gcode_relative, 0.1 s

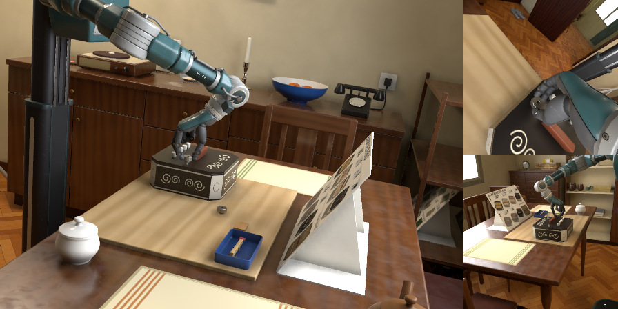R 481 -86 882, 0 -1 -100, -89 -46 0, 17, tips 15 31 124, 24 63 125, 7 62 125, -10 43 56, -22 41 51. Base. Camera 1114 -1374 1321, -35 89 -28, 91 40 13

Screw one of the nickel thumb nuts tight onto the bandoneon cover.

G91 G1 X0.0 Y0.0 Z0.0 A0.0 B0.0 C0.0 S1.4
